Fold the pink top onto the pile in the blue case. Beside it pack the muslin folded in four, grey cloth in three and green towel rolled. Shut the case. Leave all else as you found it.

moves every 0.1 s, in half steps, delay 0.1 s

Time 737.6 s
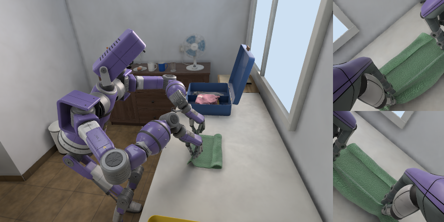C529 R522657424500600500600500493000t515539625i523553627m505551626r487547622e448616368 L530657465500600500406500534001t515463626i522448626m503447626r487453622e494613548

R509526497e501504503 L509524499
R501524498500500500500 L500522500
R489518501 L487520502
R475514505 L477516505
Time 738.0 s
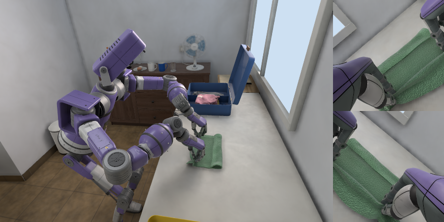C529 R523661424500600500600500493000t515539625i523553627m505551626r487547622e448616368 L532661464500600500406500535001t515463626i522448626m503447626r487453622e494613548

R471508506 L472510508
R469506505 L472506508
R474504504 L475504507
R480504502 L480504504
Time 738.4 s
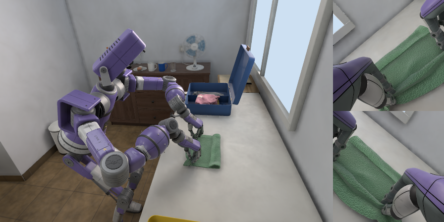C529 R517663425500600500600500493000t515539625i523553627m505551626r487547622e445618367 L526663465501600500406501535001t515463626i522448626m503447626r487453622e493615550

R489504501 L489504503
hold
hold
hold
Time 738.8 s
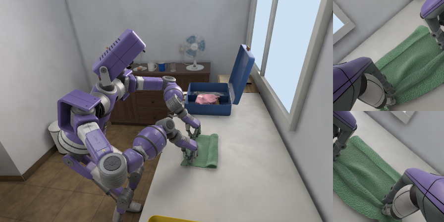C529 R515663425500600500600500493000t515539625i523553627m505551626r487547622e445618366 L524663466501600500406501534001t515463626i522448626m503447626r487453622e493615550

R500500500t504535483i496478490m500491495r500502500 L497498503501500503500t504463482i497521490m501510495r500498500
R497496501t502517492i498492496m500501498r500508500 L495494503501500504500t502481491i499507496m501500497r500492500
R493492502t500495499i499508499m500512500r499517500 L492490504t500503498i499490500m501489499r499482500
R491488501t500486500i499513499m500515500r500519500 L492488504t500512499i499485500m501488499r500485500
Rt500484500i498515498m500515500r500513500 L493492502t499515500i499484499m500488500r501492499
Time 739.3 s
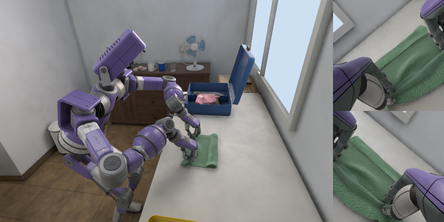C529 R514662426500600500600500493005t515538624i522558626m504558625r487559622e445618366 L523662466499600500406499534007t515463624i521442626m504440625r487440622e493615551

R497496501i499509499m500507500 Li500491499m500494501r501494500
Rt500497500i500503500 Lt500503500i500498499
Ri500499501
Rm500499500 Li500502500
